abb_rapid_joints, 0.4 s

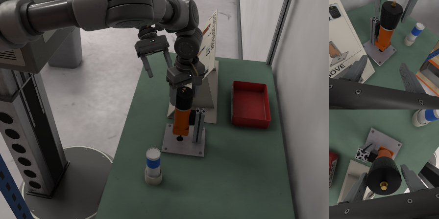R joints 109 0 -128 87 -53 21 -134, 546 -53 993, 0 0 -100, -74 -67 0, 70. L joints 44 38 -56 135 -61 -45 -83, 444 71 988, 48 -61 -63, -78 -62 0, 70. Torso joints 801. Base. Camera 628 -846 1704, -13 71 -70, 98 20 2
T_ROB_R: MoveAbsJ [109.4,-0.3,-127.8,87.4,-52.8,21.1,-134.1], vmax, fine, tool0;
T_ROB_R: g_MoveTo 70.4;
T_ROB_L: MoveAbsJ [44.3,37.6,-56.0,135.5,-60.7,-45.1,-82.7], vmax, fine, tool0;
T_ROB_L: g_MoveTo 70.0;
Set_torso [800.6];
Set_base [0.0,0.0,0.0];

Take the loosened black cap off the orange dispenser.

T_ROB_R: MoveAbsJ [104.6,2.7,-118.4,85.7,-63.2,16.6,-85.8], vmax, fine, tool0;
Set_base [0.2,0.0,0.0];
